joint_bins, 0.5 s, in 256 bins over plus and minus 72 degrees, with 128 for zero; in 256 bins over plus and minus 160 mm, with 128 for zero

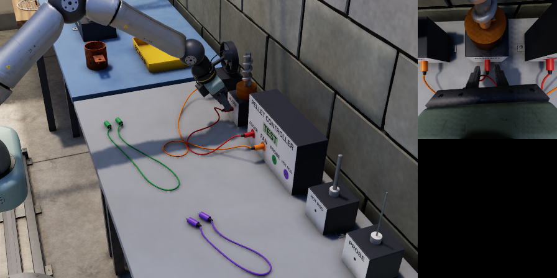R joints -21 49 -29 80 42 30 -29, 761 47 71, 49 4 -87, 7 -100 0, 32. Torso joints 472. Base. Camera 186 -1316 925, 30 78 -56, 93 -35 1

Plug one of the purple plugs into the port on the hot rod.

154 112 156 141 131 140 60 75 128 128 128 128
